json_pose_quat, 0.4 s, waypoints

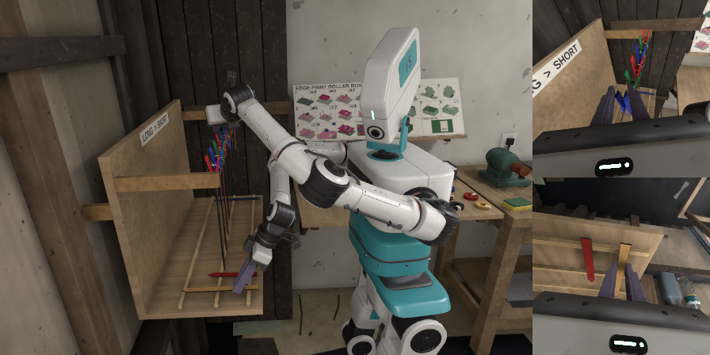R 528 113 991, 50 -2 -86, 9 99 4, 17. L 542 -159 1389, 23 -85 -48, -96 -27 1, 28. Base. Camera 499 900 1658, -8 -92 -39, -99 11 -5
{"right": {"position": [0.528, 0.113, 0.991], "rotation": [0.261, 0.050, 0.964, 0.005], "gripper": 0.017}, "left": {"position": [0.542, -0.159, 1.389], "rotation": [0.312, 0.686, -0.520, 0.402], "gripper": 0.028}, "base": [0.000, 0.000, 0.000]}

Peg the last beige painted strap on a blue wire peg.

{"right": {"position": [0.512, 0.054, 1.041], "rotation": [0.253, 0.325, 0.897, 0.161], "gripper": 0.000}, "left": {"position": [0.544, -0.157, 1.386], "rotation": [0.308, 0.684, -0.523, 0.404], "gripper": 0.012}, "base": [0.000, 0.000, 0.001]}
